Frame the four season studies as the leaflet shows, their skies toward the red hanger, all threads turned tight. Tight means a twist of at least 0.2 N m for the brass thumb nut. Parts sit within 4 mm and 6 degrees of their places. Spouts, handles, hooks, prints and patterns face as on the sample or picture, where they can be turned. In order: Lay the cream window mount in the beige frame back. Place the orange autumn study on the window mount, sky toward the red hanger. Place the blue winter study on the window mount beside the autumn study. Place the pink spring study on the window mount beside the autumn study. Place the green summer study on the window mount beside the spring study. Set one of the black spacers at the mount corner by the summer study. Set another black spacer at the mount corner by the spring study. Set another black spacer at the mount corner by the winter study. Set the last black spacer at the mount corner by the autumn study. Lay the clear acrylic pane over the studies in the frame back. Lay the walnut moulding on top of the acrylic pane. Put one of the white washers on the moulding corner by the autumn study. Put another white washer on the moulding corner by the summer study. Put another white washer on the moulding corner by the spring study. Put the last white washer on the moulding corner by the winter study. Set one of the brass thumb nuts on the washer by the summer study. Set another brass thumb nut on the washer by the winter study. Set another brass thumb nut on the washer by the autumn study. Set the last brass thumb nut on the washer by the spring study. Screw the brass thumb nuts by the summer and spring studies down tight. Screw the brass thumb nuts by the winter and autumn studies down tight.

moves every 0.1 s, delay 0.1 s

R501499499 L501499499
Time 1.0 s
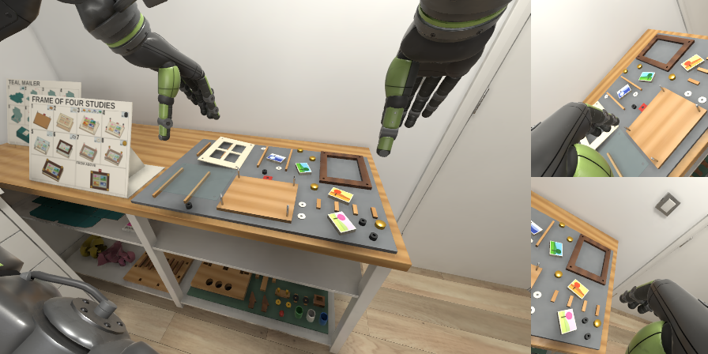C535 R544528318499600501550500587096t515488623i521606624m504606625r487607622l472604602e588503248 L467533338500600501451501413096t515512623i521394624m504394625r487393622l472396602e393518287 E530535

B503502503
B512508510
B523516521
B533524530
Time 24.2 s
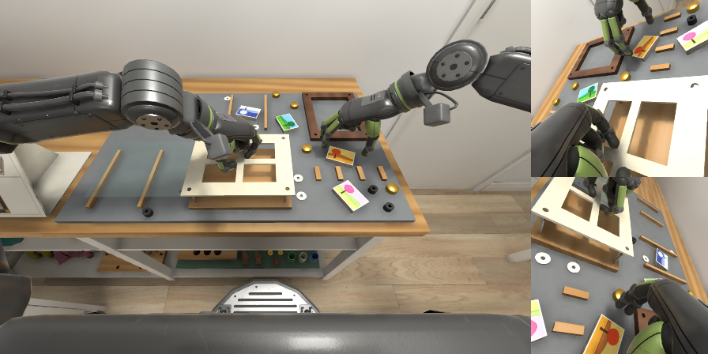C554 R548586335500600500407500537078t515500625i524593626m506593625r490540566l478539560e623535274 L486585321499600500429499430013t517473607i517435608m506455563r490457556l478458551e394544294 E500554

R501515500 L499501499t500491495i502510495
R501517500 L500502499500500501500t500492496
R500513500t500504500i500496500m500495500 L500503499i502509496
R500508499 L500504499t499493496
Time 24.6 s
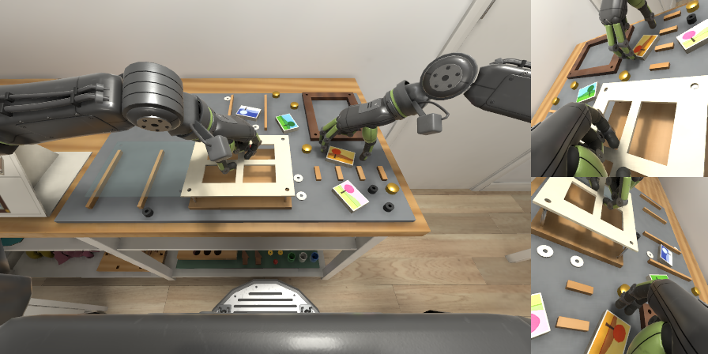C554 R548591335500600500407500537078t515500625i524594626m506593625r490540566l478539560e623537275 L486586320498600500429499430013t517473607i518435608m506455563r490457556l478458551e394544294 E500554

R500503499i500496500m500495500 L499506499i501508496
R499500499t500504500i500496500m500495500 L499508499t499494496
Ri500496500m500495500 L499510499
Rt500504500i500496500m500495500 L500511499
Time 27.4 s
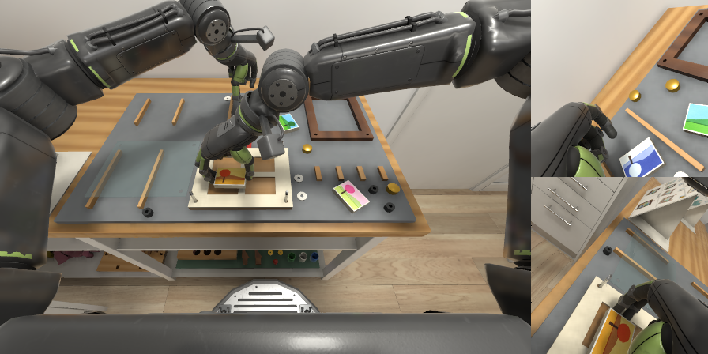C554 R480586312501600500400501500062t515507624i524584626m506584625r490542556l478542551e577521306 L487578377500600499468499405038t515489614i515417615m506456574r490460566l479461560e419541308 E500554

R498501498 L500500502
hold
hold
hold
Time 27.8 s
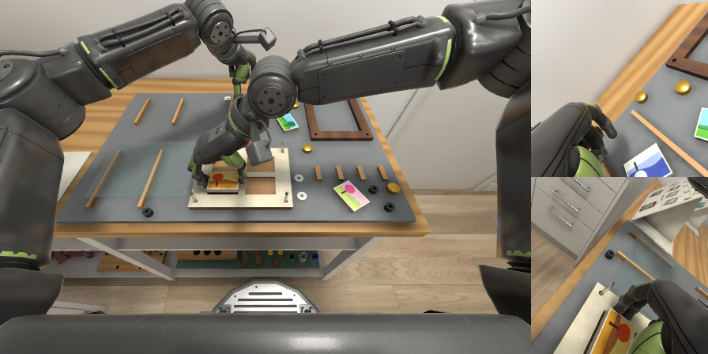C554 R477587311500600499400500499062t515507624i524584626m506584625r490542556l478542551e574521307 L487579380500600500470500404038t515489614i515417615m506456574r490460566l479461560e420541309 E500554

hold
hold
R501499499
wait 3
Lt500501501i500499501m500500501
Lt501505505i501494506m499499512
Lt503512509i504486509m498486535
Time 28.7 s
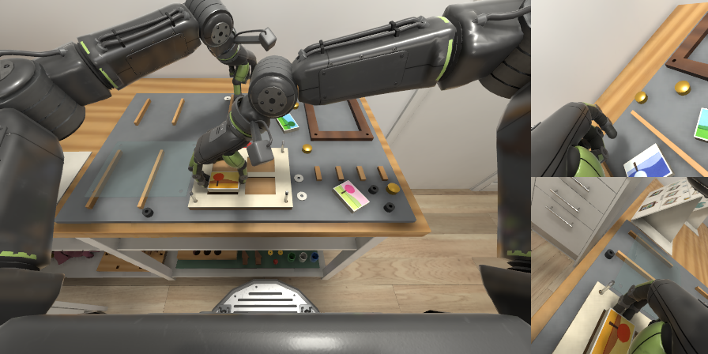C554 R477587311500600500400500499062t515507624i524584626m506584625r490542556l478542551e574521306 L487579380500600500470501404038t515490614i515416615m506456574r490460566l479461560e420541309 E500554

Lt497518508i504481507m499463547
Lt499517504i506486503m501443537
Li506493501m502450517
Li504498500
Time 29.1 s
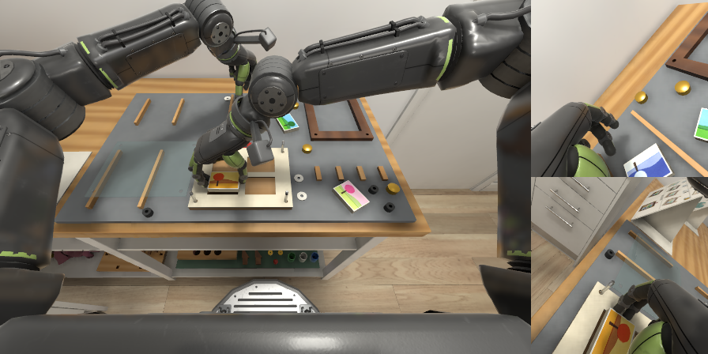C554 R477587311500600500400500499062t515507624i524584626m506584625r490542556l478542551e574521306 L487579380500600500470501404082t514507623i519396624m505424622r490460566l479461560e420541309 E500554

Li502499500m500489500
Lt500501500m500496500
hold
hold
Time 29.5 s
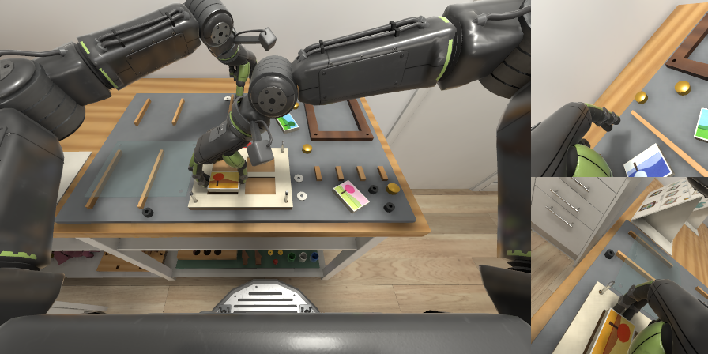C554 R477587311500600500400500499062t515507624i524584626m506584625r490542556l478542551e574521306 L487579380500600500470501404096t515512623i524394624m506394626r490460566l479461560e420541309 E500554

hold
R498501500499499501500 L500501499t500497501i500505501m500504500
R497502500498499501500 L500504499t500488501i500515501m500512499
R498502499 L500506499i500515501m500511500
R499502498 L501506499t500487500i500512500m500512500
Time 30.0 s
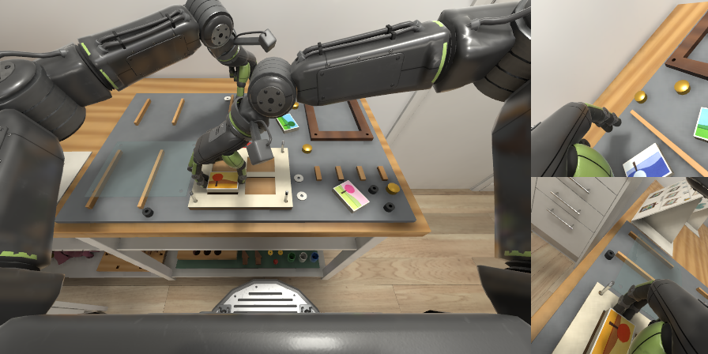C554 R477588312500600498400499498062t515507624i524584626m506584625r490542556l478542551e574523307 L487580380500600501470501405094t515509624i524400625m506398625r490460566l479461560e420542309 E500554

L501506499t500489500i500505500m500512500
R500501499 L500505499t500494500i500505500m500511500
R501502499 L500505499t500493500i500505500m500505500
R501502499e499500500 L500505499t500497500i500501500m501500500
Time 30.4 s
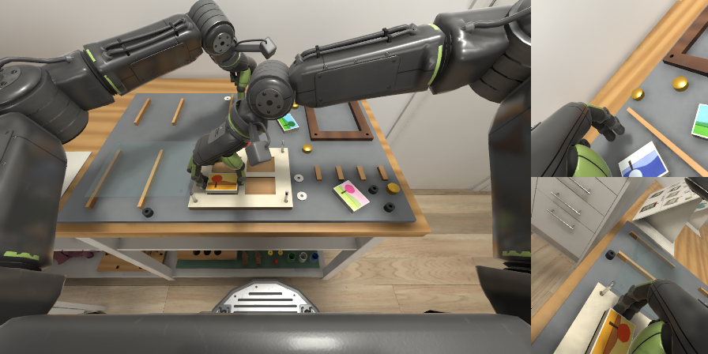C554 R476589311500600498400499498062t515507624i524584626m506584625r490542556l478542551e573524307 L487583380500600500470500404065t515494624i524412625m506414625r490460566l479461560e420543309 E500554

R500501499e499499500 L500506499t500492500i500502500m500502500r500500498l500500499
R500501499e498501501 L500505499t500498500m500502500r499500500
Re500501501 L500505499t500494500i500505500m500505500r500500499
Rt500510500i500496500m500495500r500501500 L501506499t500502500i500501500m500501500r500500501l500500501
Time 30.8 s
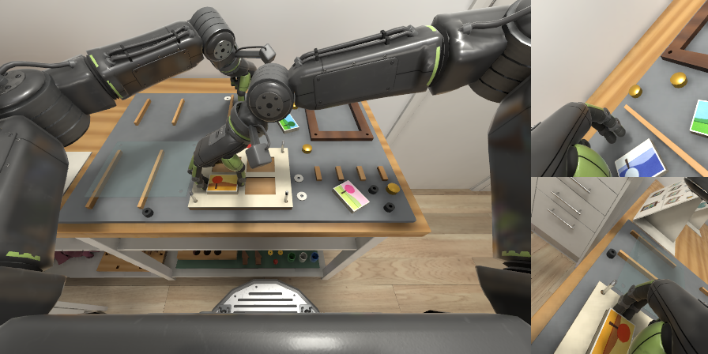C554 R476590311500600498400500498062t515507624i524584626m506584625r490542556l478542551e573524308 L487586380500600501470501404057t515488624i524416625m506416625r490460565l479461559e420545309 E500554

Rt500503500i500499500m500498500 L501506499
R500497499t500499500i500501500m500501500r500499500 L501505498m500498500
R501492499t500497500i500503500m500503500r500499500 L500506498
R501488499500502500500t500497500i500504500m500503500 L500508499
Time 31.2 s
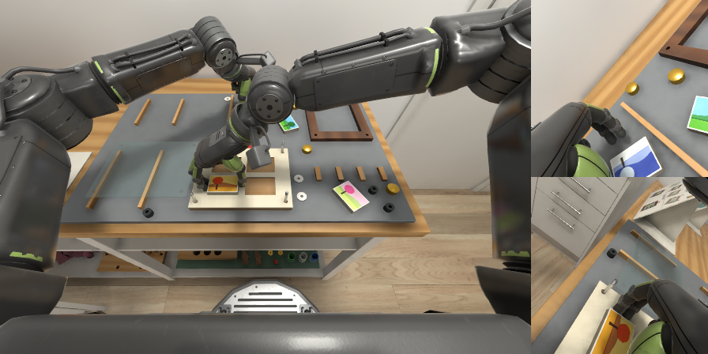C554 R476590311499600498400499498063t515506624i524585626m506584626r490543556l478542551e573524308 L487589380500600500470500404057t515489624i524417625m507417625r490460566l479461560e420546309 E500554

R503486499500507500500 L500509499
R505486499500512500500t500506500i500496500m500495500r500499510l501497509 L501509499t500495500i500505500m500505500
R509486499500516500500t500506500i500496500m500495500e506472485 L501506499
R513487498500518500500m500495500r500499508e507468481 L500503499t500495500i500505500m500505500
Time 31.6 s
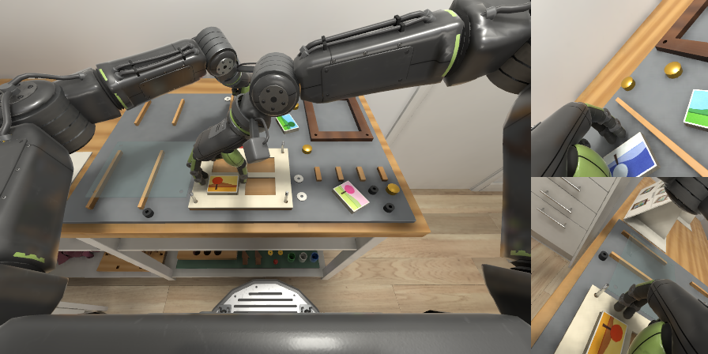C554 R477585311499600498400499508067t515505624i524588626m506586626r490541558l478541552e575518305 L487593380500600500470500404056t515489624i524418625m507417625r490460566l479461560e419549309 E500554

R516488498500518500500t500505500i500496500e507468478 L500500499t500496500i500505500m500505500
R518490498500518500500t500504500i500498500m500498499e506470477 Lt500496500i500505500m500505500e502496501
R518492499500519500500i500497500m500499500e505472477 Lt500496500i500505500m500505500
R518493498500519499500t500504500m500498500l500500499 Lt500501500i500501500m500505500
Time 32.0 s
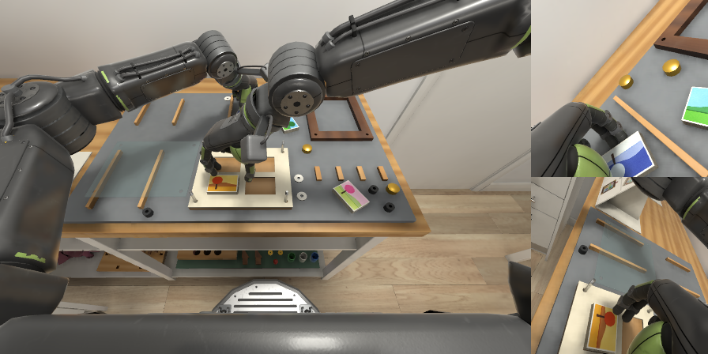C554 R484580311498600498406499533055t515512624i524582626m506581625r490540566l479539560e578504296 L487594380500600500470500404044t515484624i524424625m507424625r490460566l479461560e419548309 E500554

R518494498500519499500t499500500m500501500l500501500 Lt500496499i500502499m500502499l500500499
R519495498500519500500 Lt501490498i500504499m500503498r500500497l501500497
R519496498500519500500m500501500 Lt501485498i500506499m500504498
R519496498500519499500t500499500 L500498499r500500497
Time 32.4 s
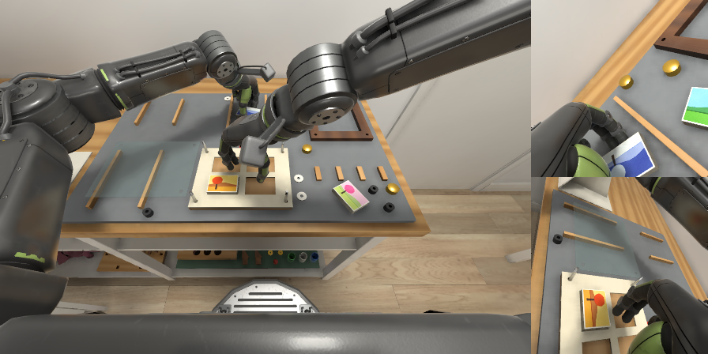C554 R491578311498600498419499558053t515513624i524581626m506581625r490540566l479539560e579494286 L487594380500600500470501404043t515483624i524426625m507426625r490460566l479461559e419548309 E500554

R519496498500518499500 L500494499500502500500i499507499m499506499r500500497l501500497
R519497497500518499500e509498492 L500489497500505500500
R519498497500519500500l500499500 L501488494500510500500r500500497
R519498498500519500500 L502489490500514500500r500500497l500500498
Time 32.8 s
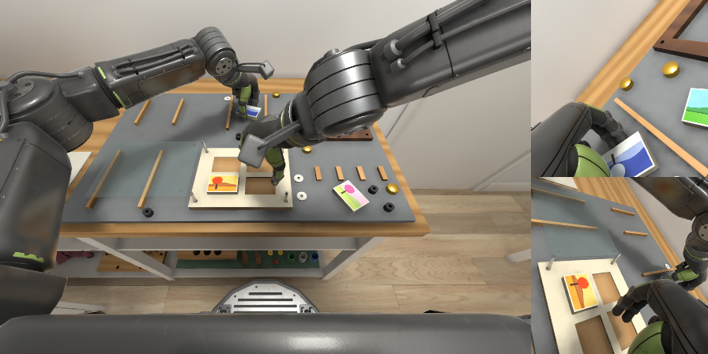C554 R500577310498600498437500578053t515513624i524581626m506581625r490540566l479540560e582490280 L487592380500600500467500405041t515482624i524426625m506426625r490460562l479461555e419547309 E500554

R518498498500518499500e505498494 L502491487500517500500
R518498497500518499500e507502499 L501492485500518500500r500499497l500500498
R518499497500519499500 L502494484500519500500
R519499498500519499500 L503494485500519500500
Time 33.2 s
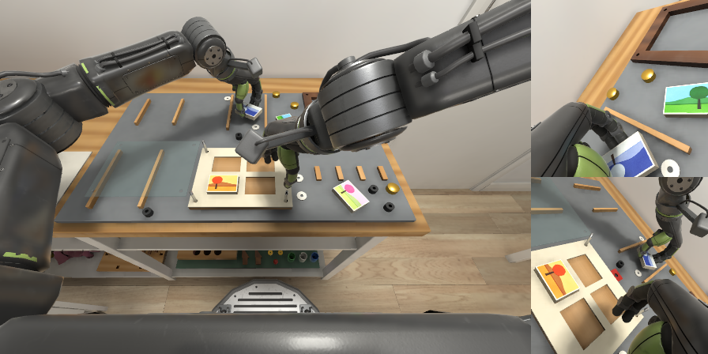C554 R508576309497600499461500592053t515513624i524581626m506581625r490540566l478539560e585490278 L488588375500600500446500416041t515482624i524426625m506426625r491460559l479461553e415547307 E500554

R519500499500518499500e502500498 L502495484500519500500t500487498m500506499r499499499l500499499
R518500499500518499500e505505503 L502495483500518500500
R517500500500518499500 L502496484499518500500
R516500501500518500500 L503497484499518500500r500499499l500499499
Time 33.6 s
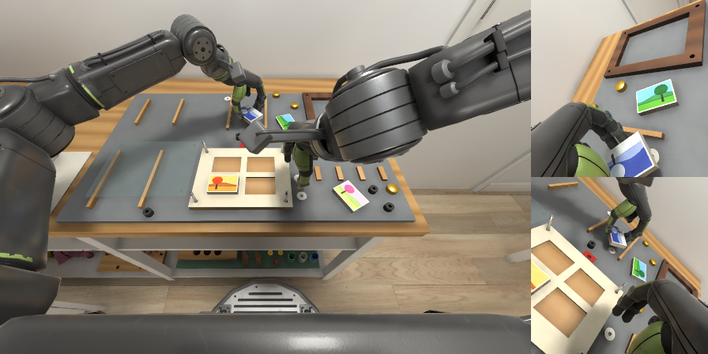C554 R516577309498600499488500599053t515513624i524581626m506581625r490540566l478539560e586490277 L489587368500600501425500434041t515482624i524426625m506426625r490459557l479460552e412549306 E500554

R517500501500518499500 L502496483500519500500
R517501500500518499500e498500502 L502496483500519500500
R517501500500519499500e501505506 L502497483500518500500
R517501499500519499500e501504505 L503498484500518500500
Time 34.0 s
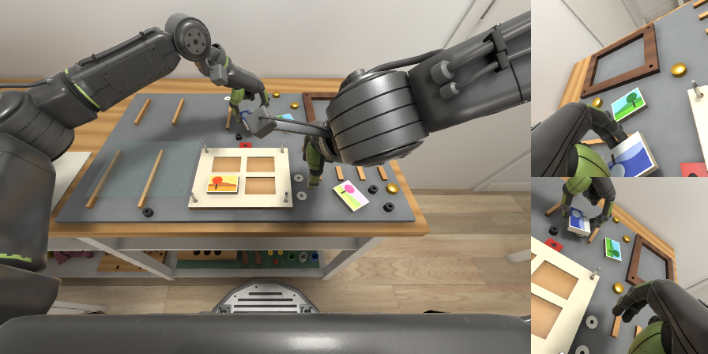C554 R523577310498600500515501599053t515513624i524581626m506581625r490540566l478539560e586489277 L490585361500600501410500457041t515482624i524426625m506426625r490458556l478459551e411551305 E500554

R518501499500518499500e498500501 L503498484499518500500
R518502498500518499500e497497499 L503497483499519500500
R519503497501518499500e497497499 L502497483500519500500
R519503497501518499500 L502498483500518500500
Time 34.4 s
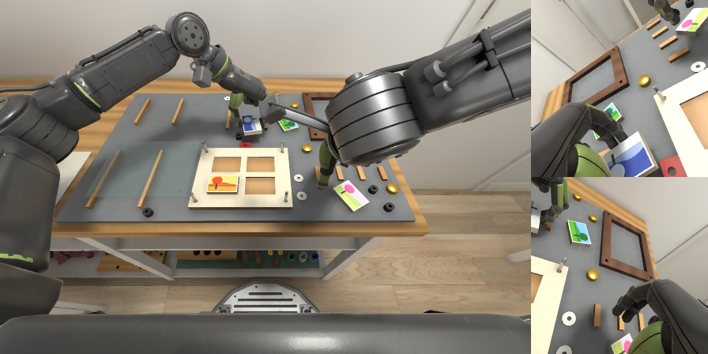C554 R531578310498600500542501591053t515513624i524581626m506581625r490540566l478539560e585490277 L491585355500600500401500483041t515482624i524426625m506426625r490458556l478459551e412552306 E500554

R519503496500518499500e503504504 L502498483500518500500
R519504496500518500500e507509508 L502498483500518500500
R519506495500518500500e505508507 L503498484499518500500
R519507494500518499500 L503498484499519500500
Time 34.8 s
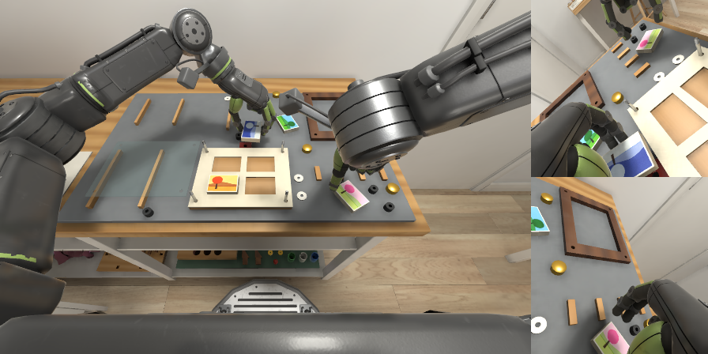C554 R539580309499600501565500576053t515513624i524581626m506581625r490540566l478539560e587492279 L492584348500600501401500511041t515482624i524426625m506426625r490458556l478459551e413554306 E500554

R517508494500518499500 L502499483500519500500
R514508495500516499500 L502498483500518500500e507498503
R509508497500512499500 L502499483500518500500
R505507498500509499500 L502499483500518500500
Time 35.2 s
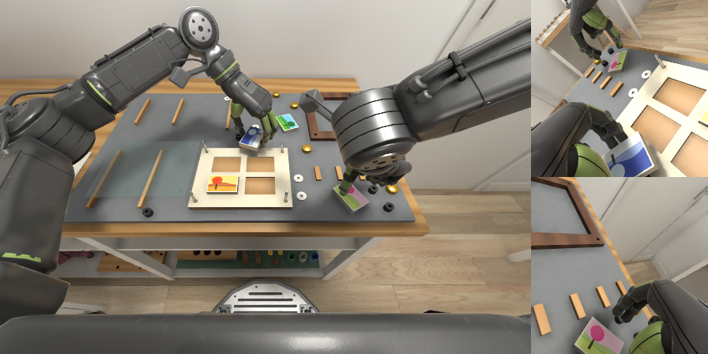C554 R546584307499600500582500557053t515513624i524581626m506581625r490540566l478539560e587493281 L493584341500600500407500538041t515482624i524426625m506426625r490458556l478459551e416554308 E500554

L502499483500518500500
R500500499500501500500 L502499483500518500500
L502499483499519500500
L502499483499519500500
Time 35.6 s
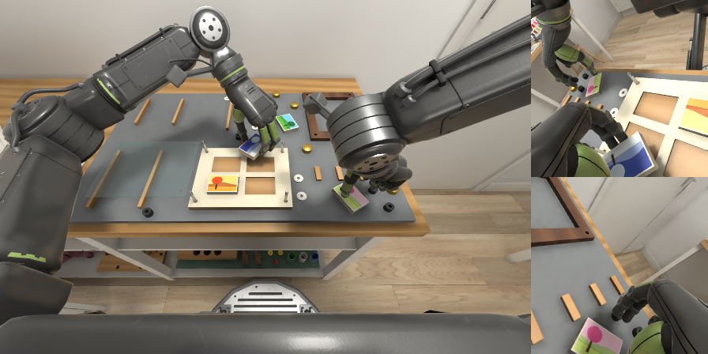C554 R548586307500600500587500550053t515513624i524581626m506581625r490540566l478539560e585494282 L494584334500600501421500561041t515482624i524426625m506426625r490458556l478459551e420555309 E500554

L502500483500518500500
L502500483500518500500e509497503
L502500483500518500500e510498503
L502500483500518500500e511501503
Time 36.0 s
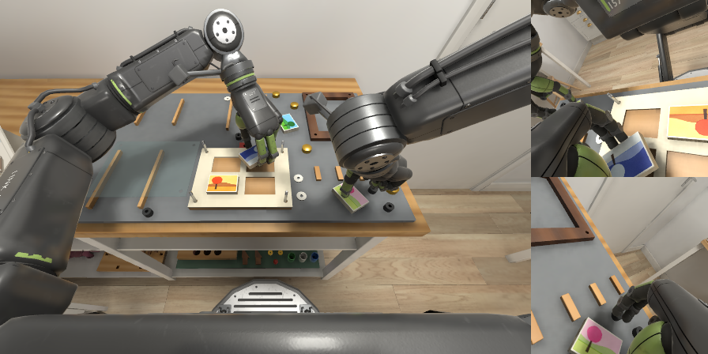C554 R548586307500600500586500550053t515513624i524581626m506581625r490540566l478539560e585494282 L495585327501600500441500581041t515482624i524426625m506426625r490458556l478459551e424555310 E500554

L502500484500518500500e511499503
L502501484500519501500e511494503
L502500484500519500500e510489503
L502501483499518500500e508489502
